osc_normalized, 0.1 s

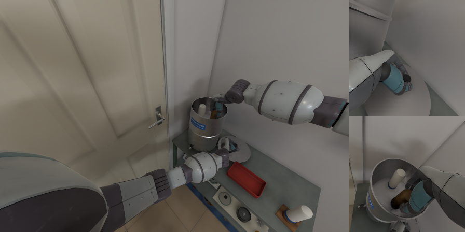R 771 51 328, -1 0 -100, 86 51 -1, 56, tips 22 20 153, 30 96 155, 5 96 155. L 809 -150 42, 52 -67 -54, -79 -61 0, 11, tips 21 -36 153, 23 -80 154, 9 -56 78. Base. Camera 102 34 856, 68 30 -67, 41 -91 0

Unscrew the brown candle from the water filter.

[0.002, -0.002, 0.002, 0.005, 0.004, -0.227, 0.06, 0.000, 0.000, 0.000, 0.000, 0.000, 0.000, 0.000, 0.000, 0.000, 0.000, 0.000, 0.000, 0.000, 0.000, 0.000, 1.00, 0.000, 0.000, 0.000, 0.000, 0.000, 0.000, 0.000, 0.000, 0.000, 0.000, 0.000, 0.000]
